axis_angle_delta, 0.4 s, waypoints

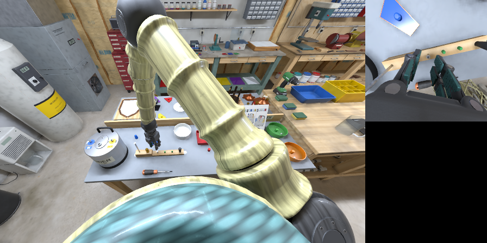R 617 1 118, 0 1 -100, -73 -68 -1, 34. Base. Head -20 48. Camera 125 -27 871, 63 -23 -74, -34 -94 0

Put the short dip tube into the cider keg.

position: -0.3 -1.5 -2.7; rotation: -0.11 -0.06 -0.99 2.2
base: 0.0 0.0 0.0
head: 0.1 -0.1
